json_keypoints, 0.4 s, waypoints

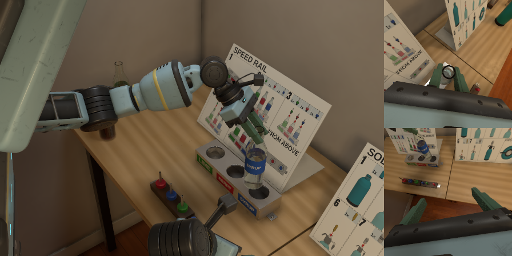R 443 -50 1071, 50 42 -76, 65 -76 0, 110. L 667 289 1007, 49 -43 -76, -67 -74 -1, 27. Base. Camera 247 -536 1794, 21 74 -64, 96 -28 0
{"right": {"points": [383.8, -100.1, 1162.5, 401.4, -0.4, 1071.0, 485.4, -99.6, 1071.4]}, "left": {"points": [609.0, 341.2, 1098.1, 651.9, 271.7, 1007.1, 683.1, 306.3, 1007.3]}, "base": [0.0, 0.0, 0.000]}

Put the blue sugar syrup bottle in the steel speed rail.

{"right": {"points": [383.2, -100.1, 1162.7, 400.8, -0.3, 1071.2, 484.9, -99.4, 1071.6]}, "left": {"points": [621.0, 319.5, 1083.4, 670.3, 257.9, 992.4, 684.3, 272.2, 992.5]}, "base": [-0.2, 0.0, 0.000]}
